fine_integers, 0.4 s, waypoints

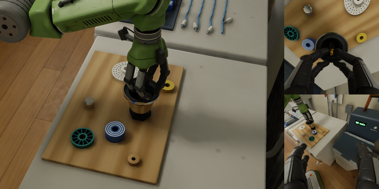R 590 -51 267, 36 70 -62, 85 -52 -10, 126, tips 18 -74 147, 18 74 147, -18 74 147, -18 -74 147. L 611 439 117, 7 -2 -100, 26 97 -1, 11, tips 18 13 147, 18 -14 147, -18 -13 146, -18 12 147. Base. Camera 944 -181 807, -34 61 -71, 85 53 5
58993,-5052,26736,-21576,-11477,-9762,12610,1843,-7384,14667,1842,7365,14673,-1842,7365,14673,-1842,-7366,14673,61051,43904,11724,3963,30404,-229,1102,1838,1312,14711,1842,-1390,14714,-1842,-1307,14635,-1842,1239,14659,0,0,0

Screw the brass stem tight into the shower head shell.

59007,-5063,26730,-21571,-11473,-9763,12610,1842,-7381,14669,1842,7362,14675,-1842,7362,14675,-1842,-7362,14674,61044,43869,11693,4011,30404,-231,1165,1838,1419,14632,1842,-1333,14668,-1842,-674,14637,-1842,441,14662,22,0,0
